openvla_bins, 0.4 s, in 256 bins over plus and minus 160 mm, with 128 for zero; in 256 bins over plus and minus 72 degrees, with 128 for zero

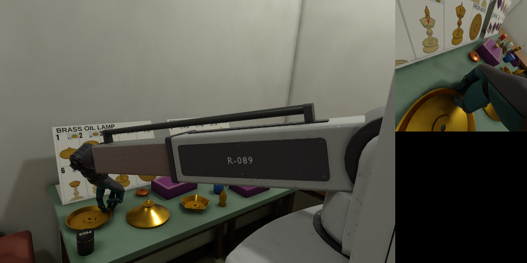R -321 273 861, -15 98 10, 57 0 82, 10, tips 15 35 122, 24 61 123, 6 59 122, -9 31 78, -19 32 71. Base. Camera 493, 6 -97 -22

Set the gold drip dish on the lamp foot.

128 128 128 128 128 128 4 128 129 128 128 126 127 128 124 128 128 128 128 128 128 128 128 128 128
